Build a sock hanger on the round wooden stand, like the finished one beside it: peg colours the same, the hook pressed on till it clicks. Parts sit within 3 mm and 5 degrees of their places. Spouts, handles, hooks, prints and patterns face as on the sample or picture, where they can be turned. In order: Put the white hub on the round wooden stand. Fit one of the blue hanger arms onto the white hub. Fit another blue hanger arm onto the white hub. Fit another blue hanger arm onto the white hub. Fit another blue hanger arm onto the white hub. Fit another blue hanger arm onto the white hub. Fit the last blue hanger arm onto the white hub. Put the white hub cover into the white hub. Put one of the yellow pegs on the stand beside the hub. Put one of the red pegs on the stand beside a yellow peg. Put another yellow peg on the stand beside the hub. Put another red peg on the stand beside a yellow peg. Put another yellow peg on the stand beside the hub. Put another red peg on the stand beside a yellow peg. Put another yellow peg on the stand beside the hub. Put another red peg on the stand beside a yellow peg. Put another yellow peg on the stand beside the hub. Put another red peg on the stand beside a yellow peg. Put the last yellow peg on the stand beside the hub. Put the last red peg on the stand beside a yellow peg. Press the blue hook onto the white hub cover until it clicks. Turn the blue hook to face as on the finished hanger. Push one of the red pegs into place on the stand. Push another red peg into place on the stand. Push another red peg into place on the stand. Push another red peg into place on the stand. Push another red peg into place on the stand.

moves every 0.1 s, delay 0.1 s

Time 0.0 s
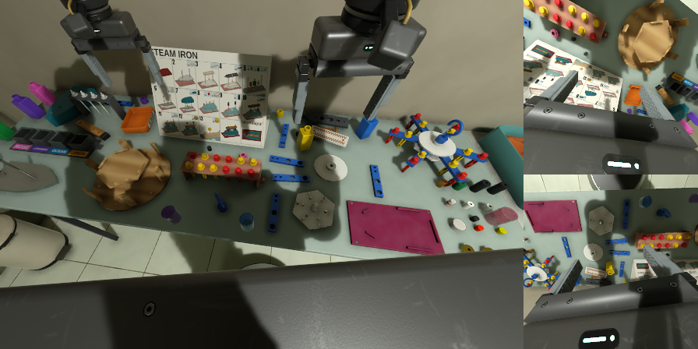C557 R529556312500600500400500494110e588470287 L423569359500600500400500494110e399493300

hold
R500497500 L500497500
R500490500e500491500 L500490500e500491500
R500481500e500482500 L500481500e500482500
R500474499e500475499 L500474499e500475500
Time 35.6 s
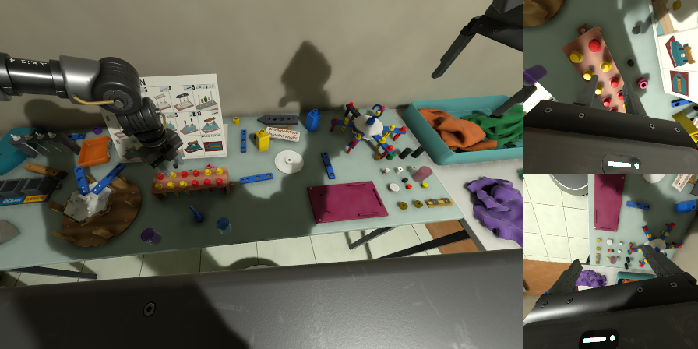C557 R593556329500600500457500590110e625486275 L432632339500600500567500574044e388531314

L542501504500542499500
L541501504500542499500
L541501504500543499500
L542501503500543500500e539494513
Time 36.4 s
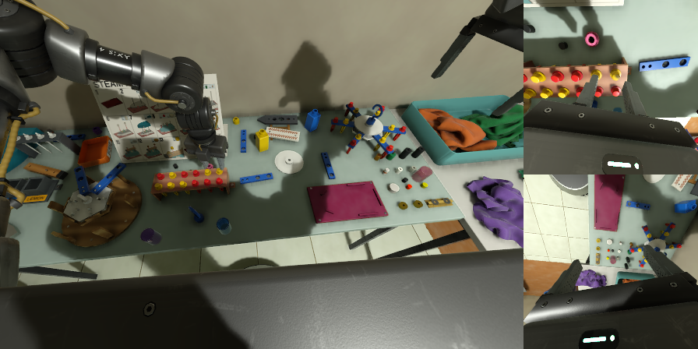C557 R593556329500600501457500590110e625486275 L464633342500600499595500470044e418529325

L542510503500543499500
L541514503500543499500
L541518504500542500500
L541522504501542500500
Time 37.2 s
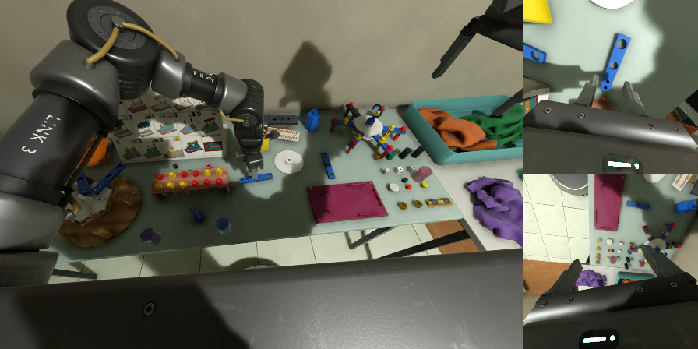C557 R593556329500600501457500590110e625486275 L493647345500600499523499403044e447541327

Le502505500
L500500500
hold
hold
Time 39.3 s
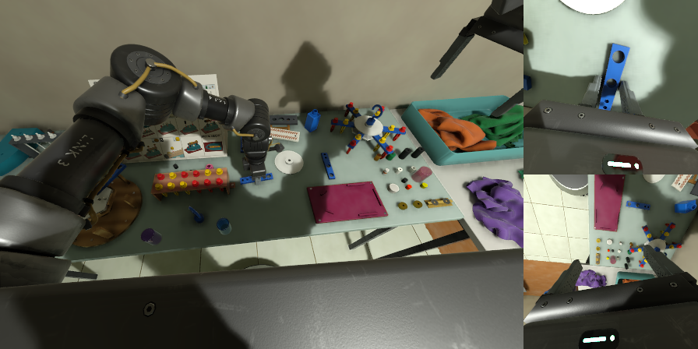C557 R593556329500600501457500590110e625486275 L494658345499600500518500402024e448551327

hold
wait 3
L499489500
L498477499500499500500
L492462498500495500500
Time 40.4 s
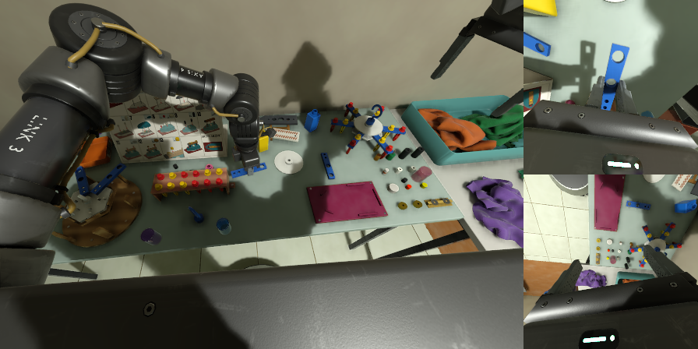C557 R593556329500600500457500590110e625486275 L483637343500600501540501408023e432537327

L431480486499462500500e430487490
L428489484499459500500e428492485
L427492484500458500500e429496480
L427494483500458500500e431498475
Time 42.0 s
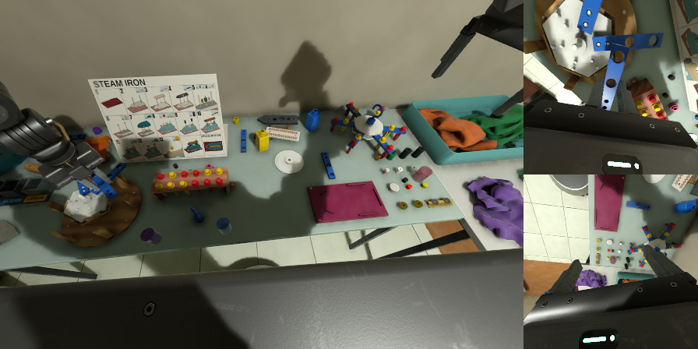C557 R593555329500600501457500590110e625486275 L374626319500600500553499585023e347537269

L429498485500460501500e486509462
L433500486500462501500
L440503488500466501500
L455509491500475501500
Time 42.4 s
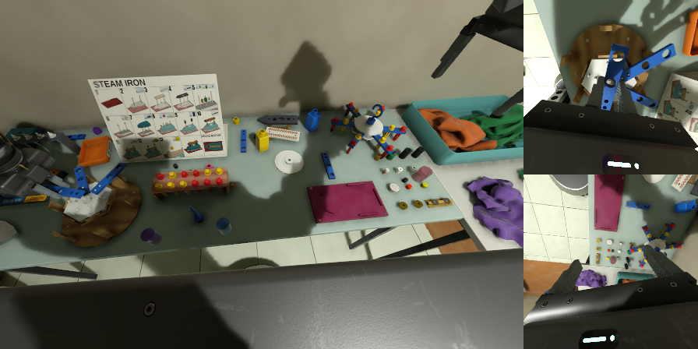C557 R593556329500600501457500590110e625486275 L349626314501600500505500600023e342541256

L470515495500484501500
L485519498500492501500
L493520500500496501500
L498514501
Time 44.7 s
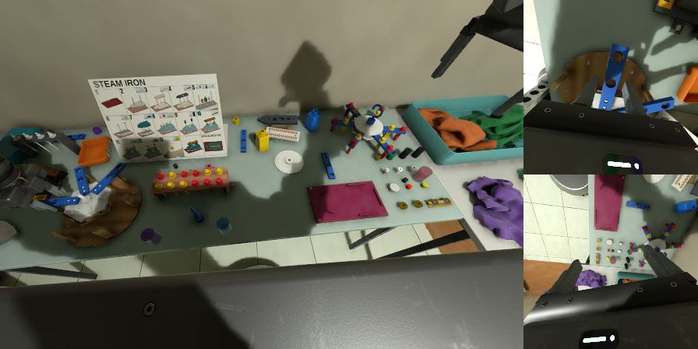C557 R593556329500600501457500590110e625486275 L340639312501600500490500600044e342546256

R497509503500506500460 L501491500
R494521507500514500460 L504482500
R489537513499523500460 L514474501
R486549517500530500460 L527471502e501489500
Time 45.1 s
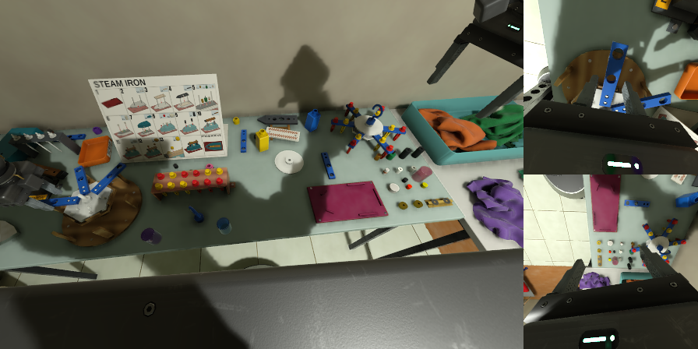C557 R591563332500600500472500596084e626489280 L342633312501600500490500600044e342545255

R483558521500536500460 L542470504e502486504
R481564523500540501500 L553471505e504484510
R479566523501541501500e494536544 L559473504
R479566523501542501500e492540544 L561473504
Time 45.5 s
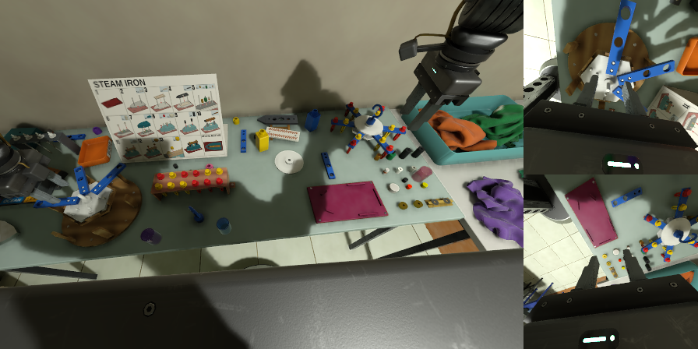C557 R584586340500600499522501598044e623500296 L360622314500600501490499600044e343539258

R480565523501541500500e490544544 L561474504e513475527
R480566524501542500500e488549542 L561475504e515472530
R479566524501542500500 L556476504e518468529
R479567524501542501500 L549480503e519471527
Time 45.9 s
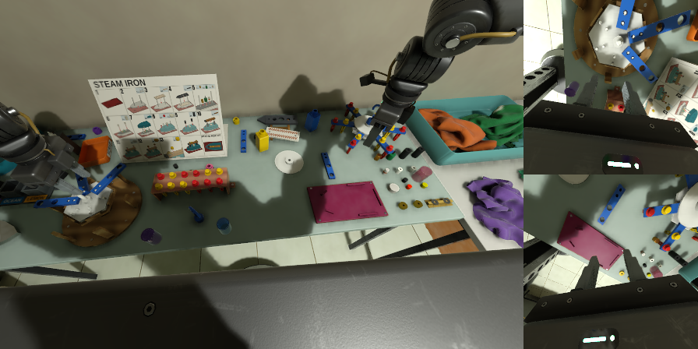C557 R576611348500600499570500572044e618517312 L383612315500600501490499600044e348529268

R479565523501541500500 L536485502
R479565523501541500500 L524490501
R481561521501537500500 L512495500
R484555518501531500500
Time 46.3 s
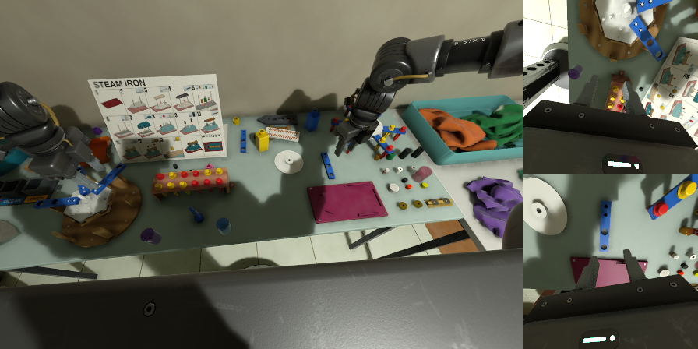C557 R568636357500600499596500527044e609535324 L393608316500600500490500600044e352523274

R490542512501521500500 L501500500
R495528506501511500500
R499514502501504500500
hold
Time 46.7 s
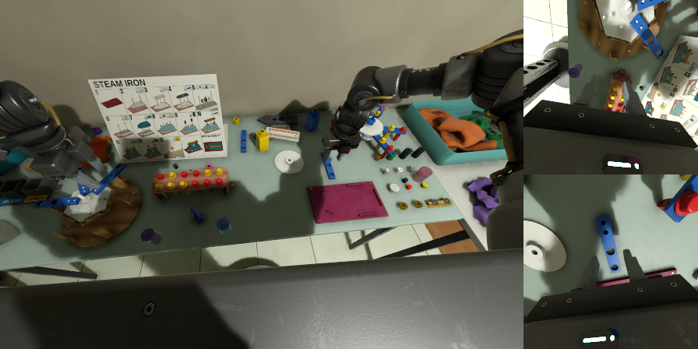C557 R566648360500600499600500507044e604545327 L393608316500600500490500600044e352523274

hold
hold
R500500501
hold
hold
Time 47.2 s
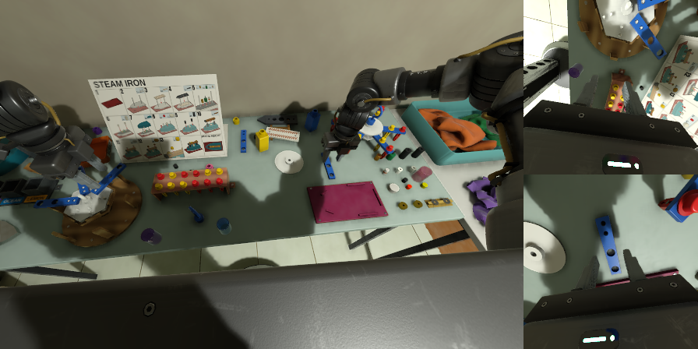C557 R566649360500600500600500507044e605545327 L393608316501600500490500600044e352523274

hold
R500506500
R500512500
R500518500
R500519499
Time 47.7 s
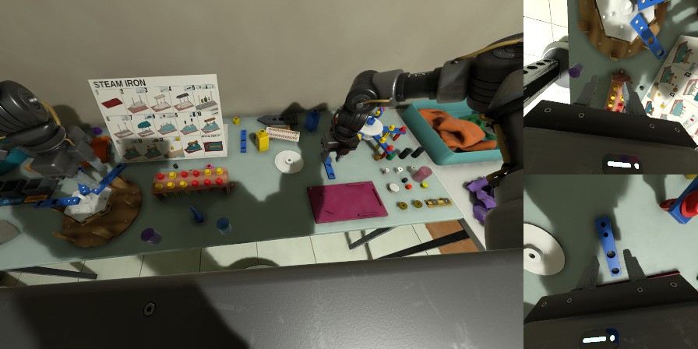C557 R566651360500600500600500507044e604548328 L393608316501600500490500600044e352523274

R500517499500499501500
R500512500
R500506500
hold
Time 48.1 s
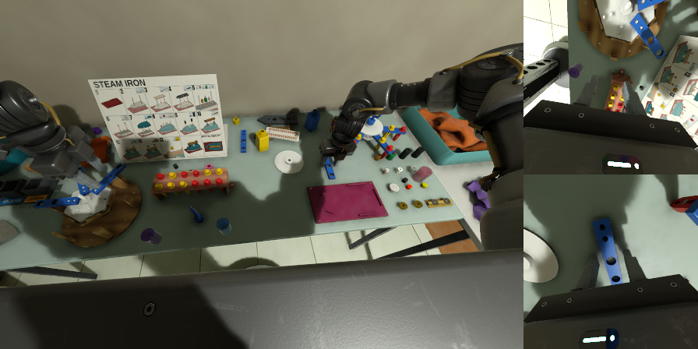C557 R566657360499600500600501508044e603551328 L393608316501600500490500600044e352523274

hold
R500500500500500500471
R500500500
hold
hold
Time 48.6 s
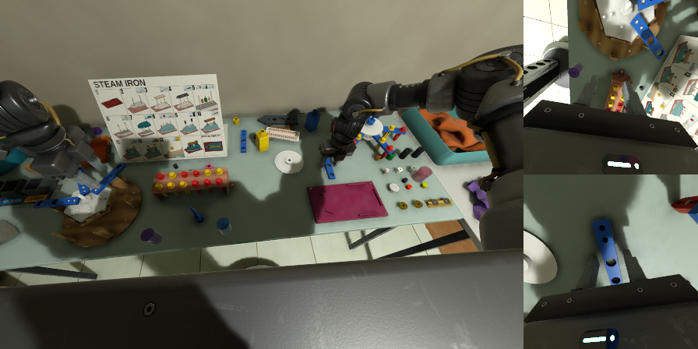C557 R565658360499600500600501508033e603551328 L393608316501600500490500600044e352523274

hold
hold
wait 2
R500490500500500500490
R499478500e502481499
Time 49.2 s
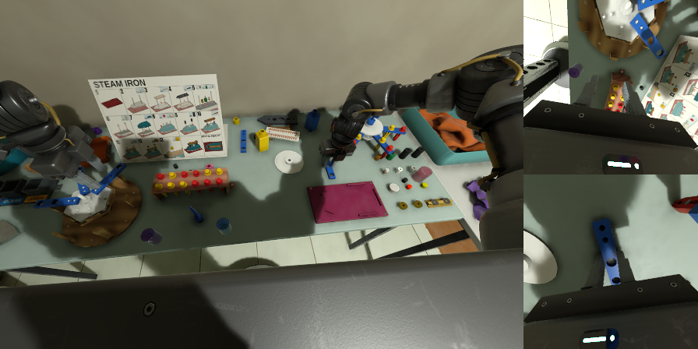C557 R565657360499600500600501508023e603551328 L393608316500600500490500600044e352523274

R492464502
R482457503
R465455506
R451458509
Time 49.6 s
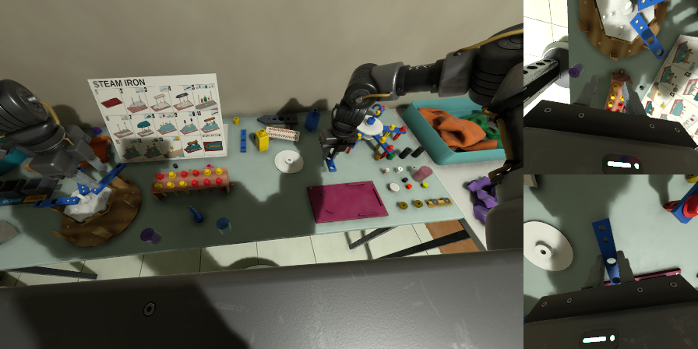C557 R557639362499600500600501508023e600540329 L393607316500600500490500600044e352523274

R442462511
R439465512500500499500
R438466511 L500500500
R439467511
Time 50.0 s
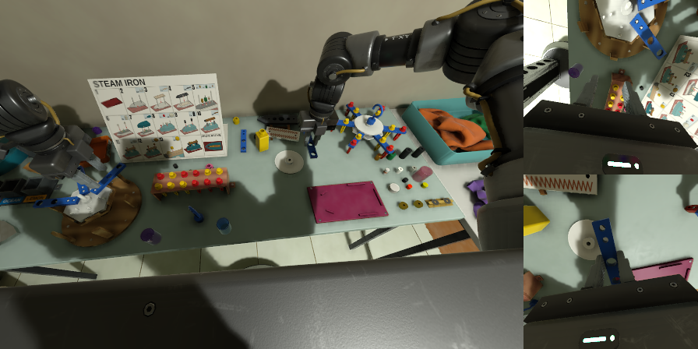C557 R537627366500600500600500508023e582533333 L393608316500600500490500600044e352523274

R443469510e445481503
R450473509e450484500
R462479507
R475486505
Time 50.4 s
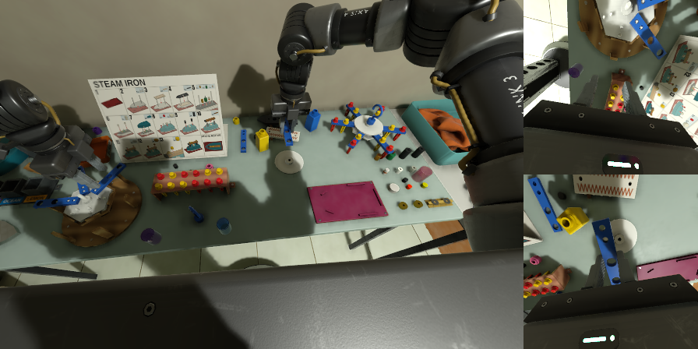C557 R517617369500600500600500508023e563527334 L394608316501600500490500600044e353523274

R488493503
hold
hold
hold
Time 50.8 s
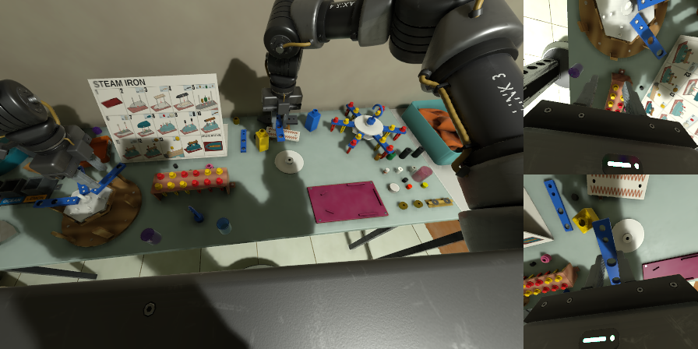C557 R514615370500600500600500508023e560526334 L393608316500600500490500600044e352523274

hold
B500500502
B500500509
B500500519
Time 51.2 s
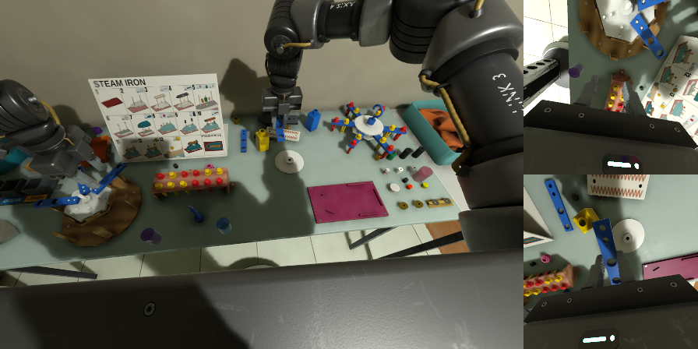C557 R514615370500600500600500508023e560526334 L393608316500600500490500600044e352523274

R499499500 B500500531
L498500499 B500500540
B500500549
R499500499 B500500557
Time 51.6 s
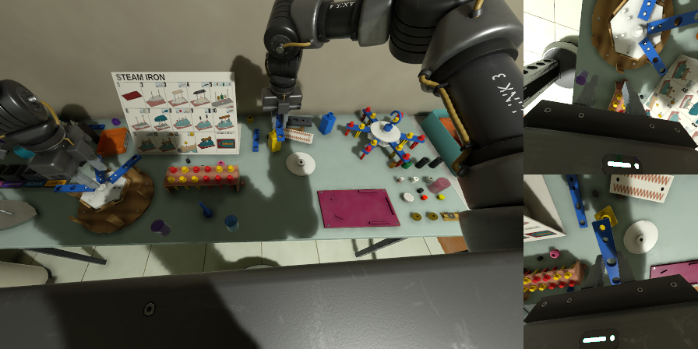C557 R514615370500600500600500508023e560526334 L393608316500600500490500600044e352523274

R499500499 L500500499 B500500564
B500500571
L499500498 B500500576
R499499500 B500500580
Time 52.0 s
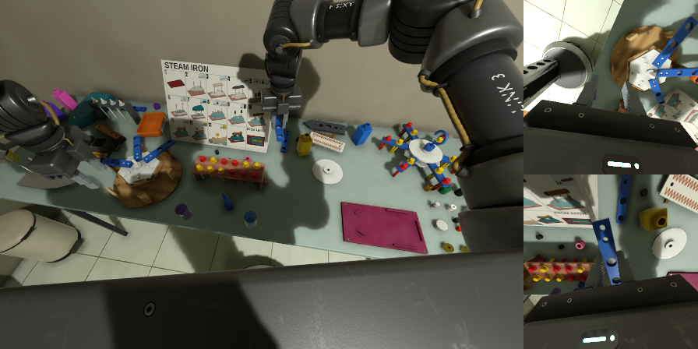C557 R513615370500600500600500508023e563527332 L393608315500600500490500600044e354523278

R499499500 B500500582
B501500582
B501500583
B500500582
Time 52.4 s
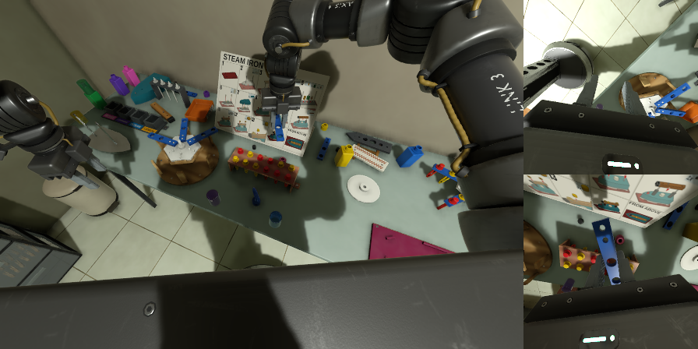C557 R513615370500600500600500508023e559526334 L393608315501600500490500600044e352523273

B500500580
B500500575
B500500570
B500500563
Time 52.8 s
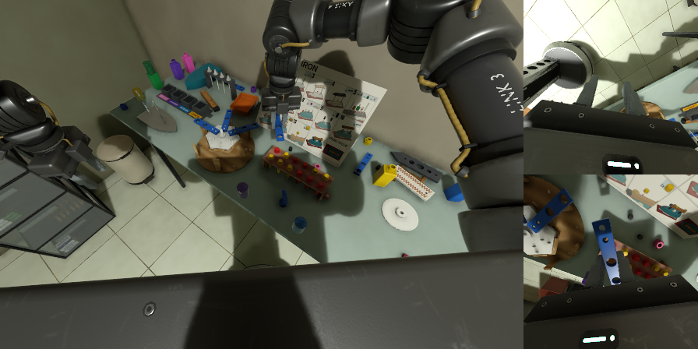C557 R513615370500600500600500508023e559527334 L393608315501600500490500600044e352523273

L502499500 B501500556
R502500500 B501500548
B500500539
L501500501 B500500530
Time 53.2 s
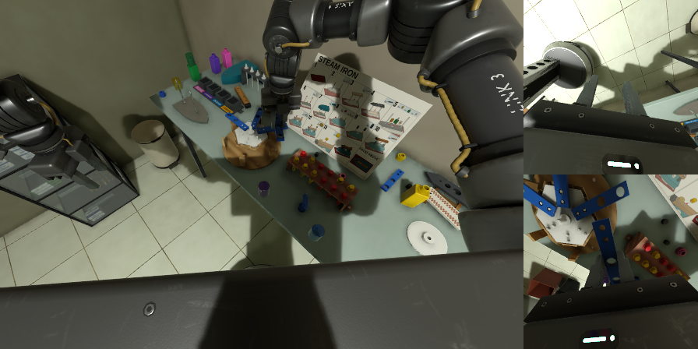C557 R513615370500600500600500508023e560526334 L393608315501600500490500600044e352523273

B500500520
R502500499 B500500509
L502499502
hold
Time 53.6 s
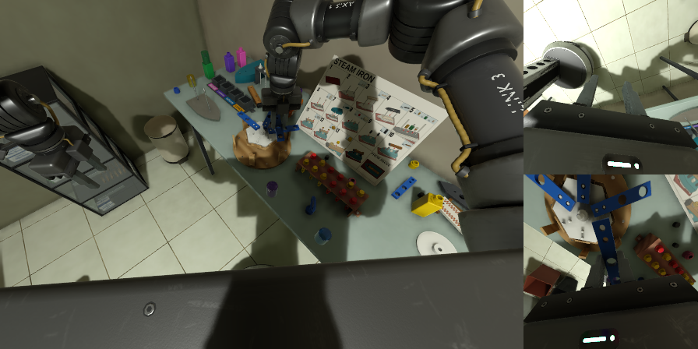C557 R514615370500600500600500508023e560526334 L393608316501600500490500600044e353523274

R501500500
L500500499
hold
hold
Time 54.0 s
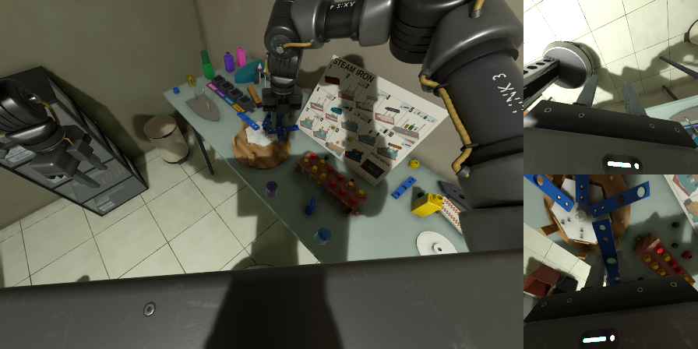C557 R514615370500600500600500508023e560526334 L394608316501600500490500600044e352523274

hold
hold
R493505499500504500500
R484512497500510500500
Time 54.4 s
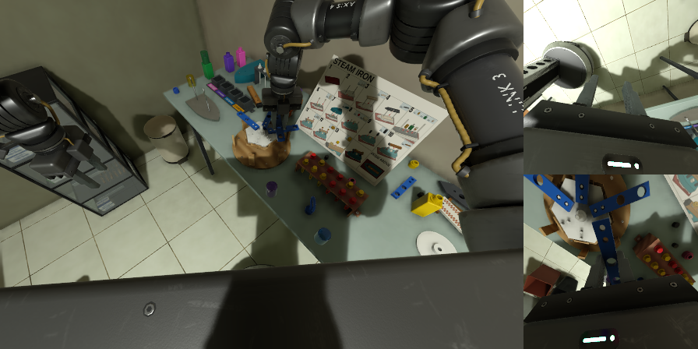C557 R513616370500600500600500507023e559527334 L393608316500600500490500600044e352523274

R471522494500517500500
R463528493500522500500
R459532492500524500500
R462532493500523500500
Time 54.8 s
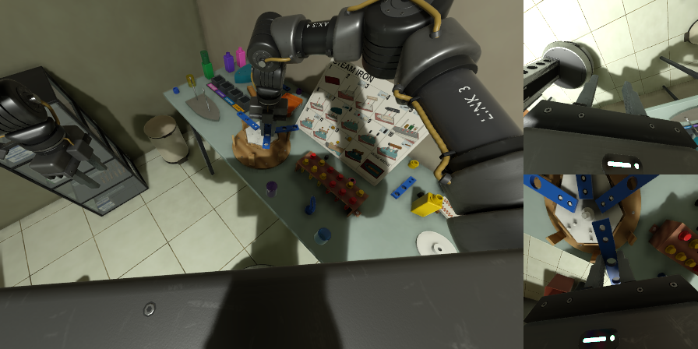C557 R500626368500600500598500481023e548536334 L393608316500600500490500600044e352523274

R474526495501516500500
R485520497501509500500
R495512499500504501500
R499506500
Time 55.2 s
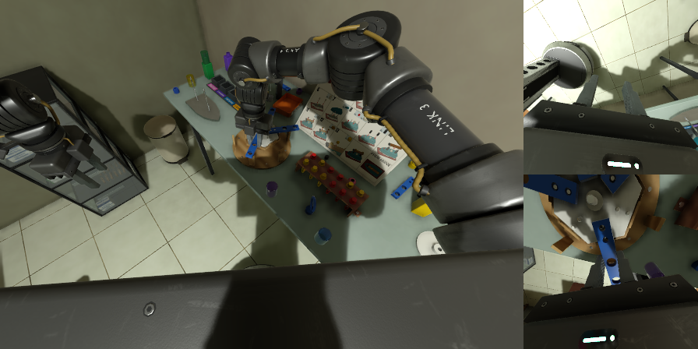C557 R493634366500600500594500466023e540544334 L394608316501600500490500600044e353523274

hold
R500500500
hold
hold
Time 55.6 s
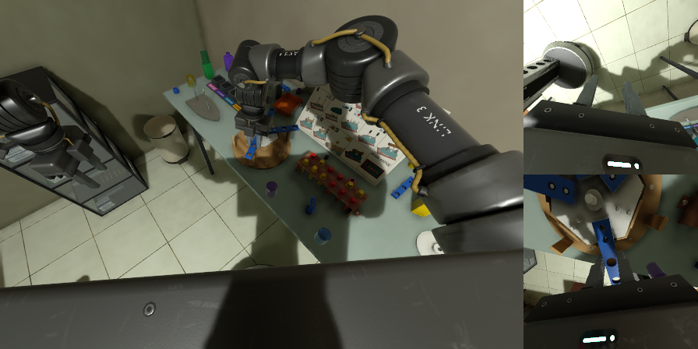C557 R493634366500600500594500465023e541544334 L393608316501600500490500600044e352523274

hold
R499502500501499499500
R497504500
R497507499
R498508499
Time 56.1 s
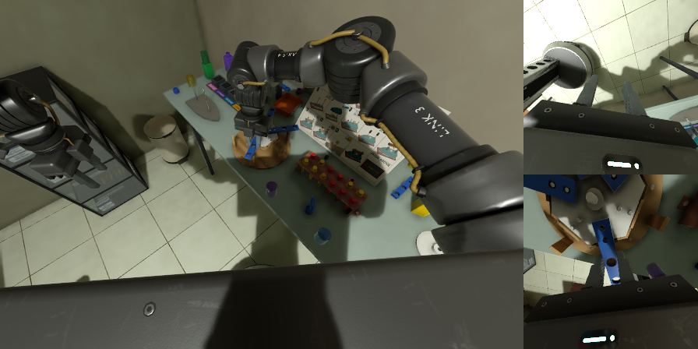C557 R492635367500600500594500466023e539545333 L393608316500600500490500600044e352523274

R500508500
R500507500
hold
hold
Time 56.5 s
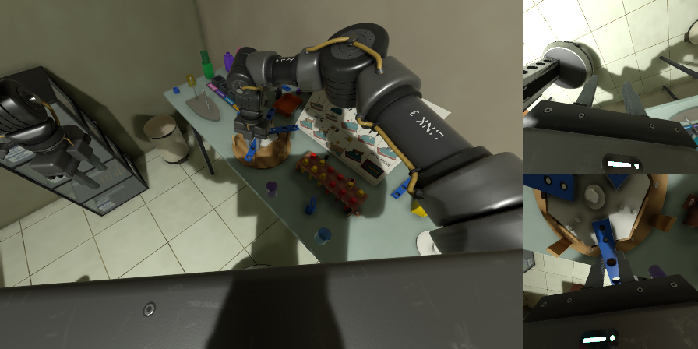C557 R492638366500600500594500466023e539547333 L393608316500600500490500600044e352523274

hold
R501500500500500500521
hold
hold
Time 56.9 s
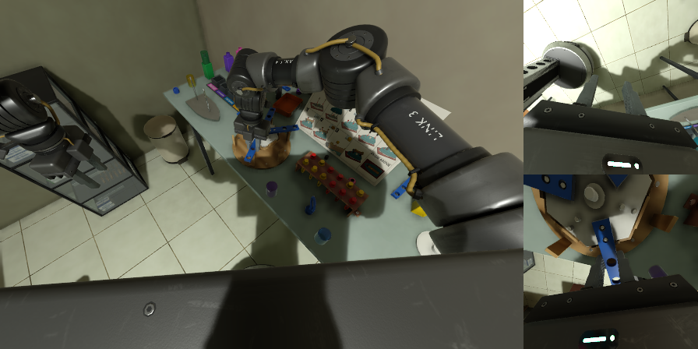C557 R492639366500600500594500466024e539547333 L393608316501600500490500600044e352523274

hold
hold
hold
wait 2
R501491499
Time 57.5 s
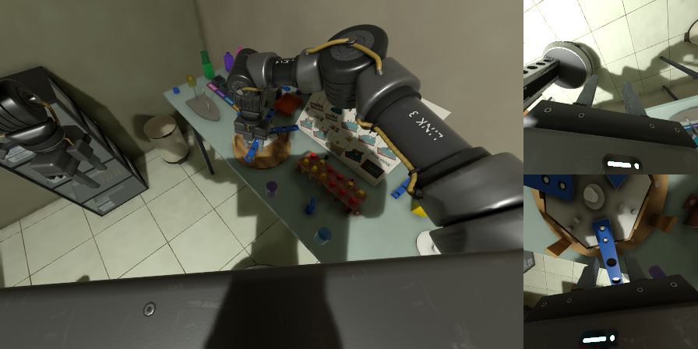C557 R492639366500600500594500466044e539547333 L393608316501600500490500600044e352523274

R504483498
R514478494500501500500
R528481488500503500500
R545486482500506500500e555480507
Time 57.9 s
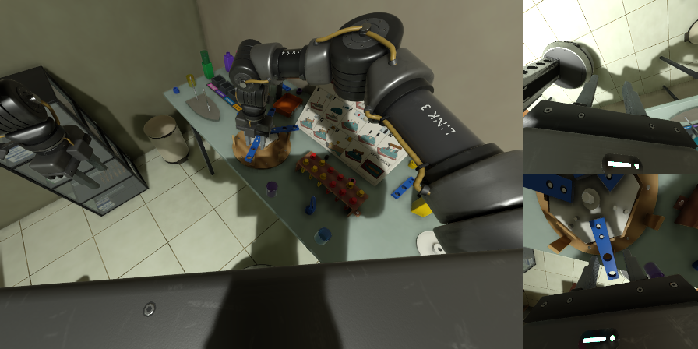C557 R497632364501600501594500465044e547542335 L394608316501600500490500600044e353523274

R557492477500507500500e564479504
R564496472499508500500e570483500
R565498470499508500500
R565497471499508500500
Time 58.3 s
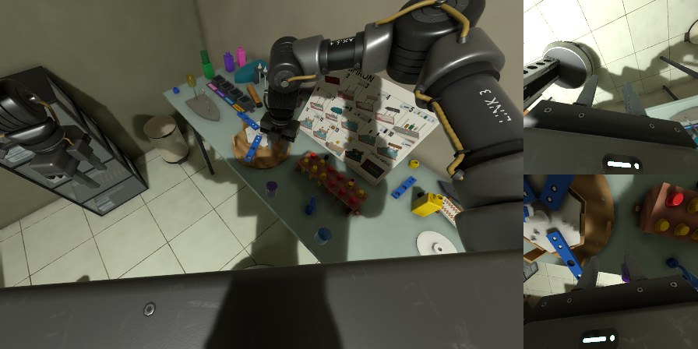C557 R522629353500600501589500454044e572535335 L393607316501600500490500600044e352523274

R566497471499508500500
R566497471499508500500
R566498471500508500500e565496478
R565498472500508500500
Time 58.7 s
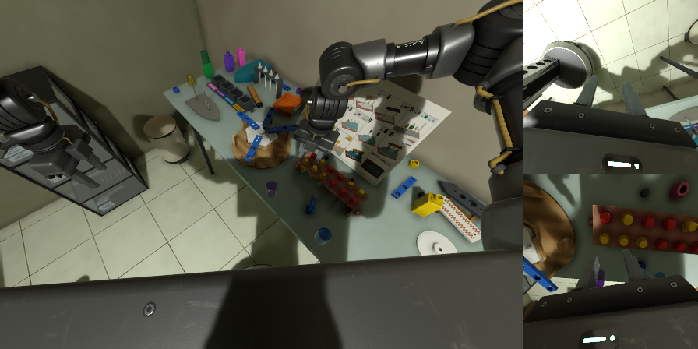C557 R544628343500600501584500446044e598535329 L393607316501600500490500600044e352523274

R565497472499509500500
R565498471499508500500
R565497471499508499500
R566497472500508499500e557502452
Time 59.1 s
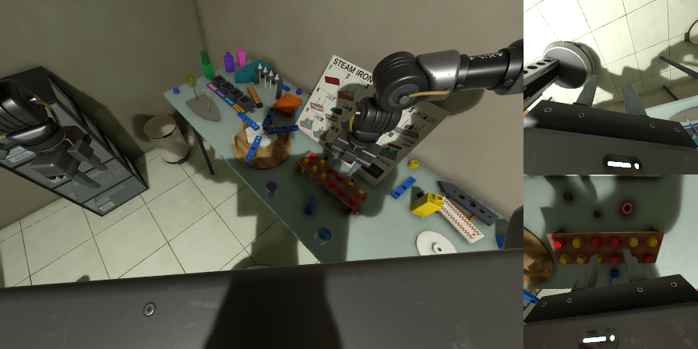C557 R572627331500600501577500436044e622536315 L393608316501600500490500600044e352523274

R565497472499508500500e555503446
R565498472500508500500e553507440
R565498474500508500500e546510438
R564498483500508499500
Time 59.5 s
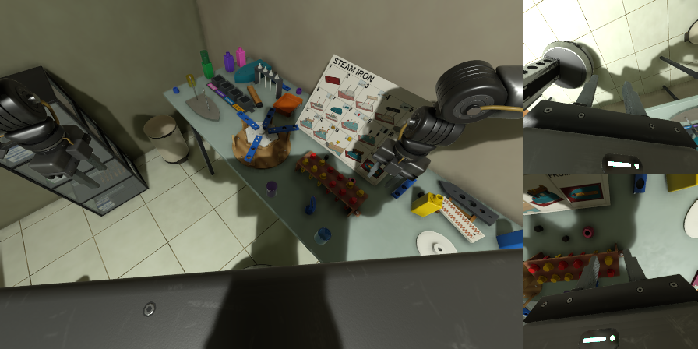C557 R594626322500600501571501429044e643538292 L393607316501600500490500600044e352523274

R563498494499507499500
R556501509499506499500
R549507522500505500500
R545520532500505500500
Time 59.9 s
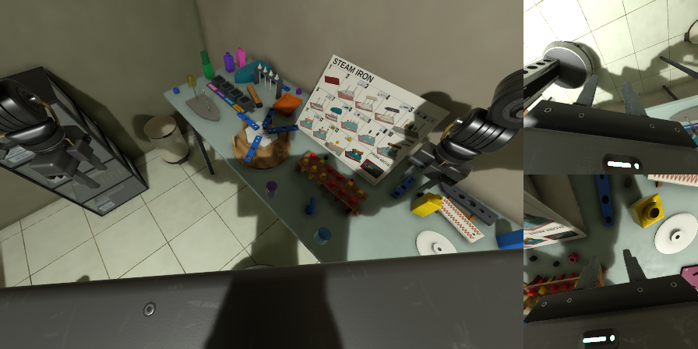C557 R616627323499600500565500424044e651542278 L393608316501600500490500600044e352523274

R542534533500504499500
R536543529500503499500
R529545523501503499500
R518536516
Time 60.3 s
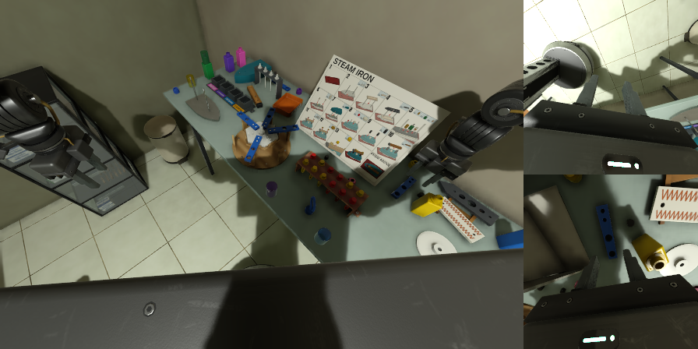C557 R630641333499600499561500420044e649547282 L393608316500600500490500600044e352523274

R509526509
R502513505
R500505502
hold
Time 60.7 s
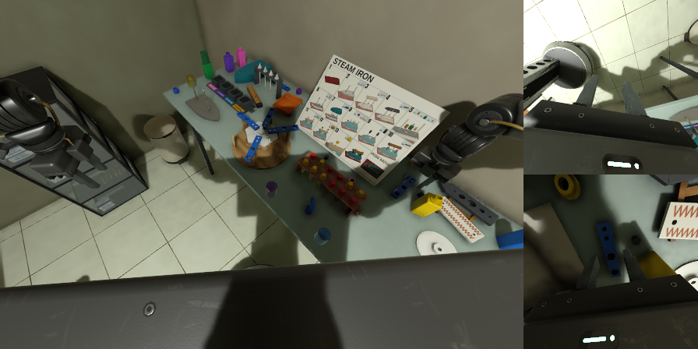C557 R633648336500600500560500420044e648549285 L393608316501600500490500600044e352523274

hold
hold
R500506501
R500513502
R500518502499501500500
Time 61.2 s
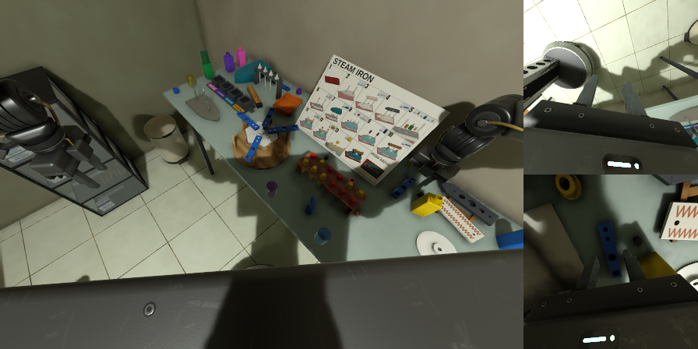C557 R633650336500600500560500420044e648550286 L393608316501600500490500600044e352523274

R500519501
R500516500
R500512500
R500506500
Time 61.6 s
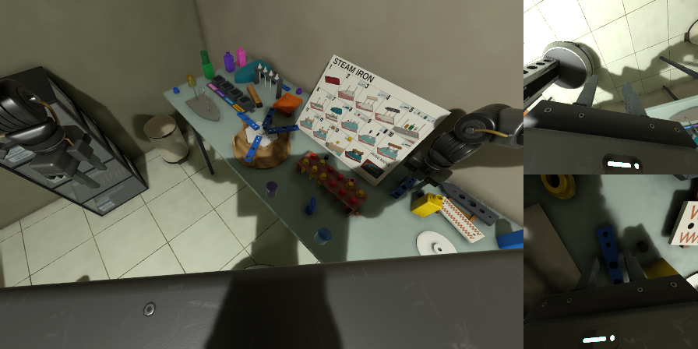C557 R633657337500600499559500420044e646553288 L393608316500600500490500600044e352523274

hold
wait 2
R500500500500500500471
hold
hold
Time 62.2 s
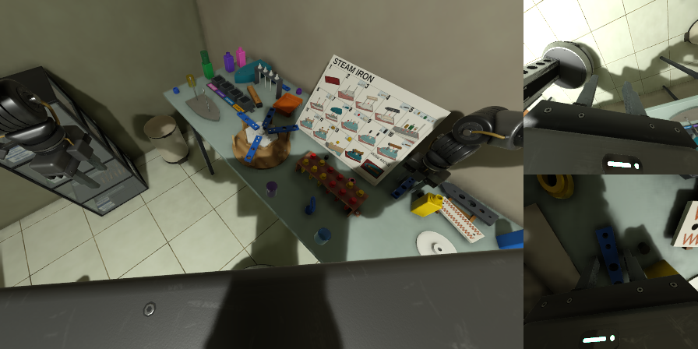C557 R633657337500600500559500420043e646553288 L393608316500600500490500600044e352523274

hold
hold
hold
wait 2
R500490500
